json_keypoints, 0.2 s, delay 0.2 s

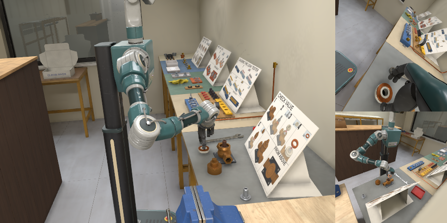R 350 -113 46, 1 0 -100, -11 99 0, 57, tips 15 11 124, 24 83 125, 6 83 125, -10 40 65, -21 39 59. Base. Camera 365 -1406 684, -12 93 -34, 99 11 -6
{"arm": {"points": [348.8, -113.3, 166.2, 354.1, -151.1, 46.1, 345.7, -74.7, 46.3], "thumb": [15.0, 11.2, 124.2], "index": [23.7, 83.0, 125.4], "middle": [6.4, 83.1, 125.1], "ring": [-9.6, 40.4, 65.1], "little": [-21.4, 39.1, 58.6]}, "base": [0.0, 0.0, 0.000]}

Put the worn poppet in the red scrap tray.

{"arm": {"points": [373.7, -143.3, 219.7, 394.4, -181.0, 101.0, 389.1, -102.7, 101.1], "thumb": [15.1, 9.9, 124.0], "index": [23.8, 83.7, 125.4], "middle": [6.5, 82.6, 125.0], "ring": [-9.6, 40.5, 65.2], "little": [-21.2, 39.2, 59.6]}, "base": [0.0, 0.1, 0.000]}
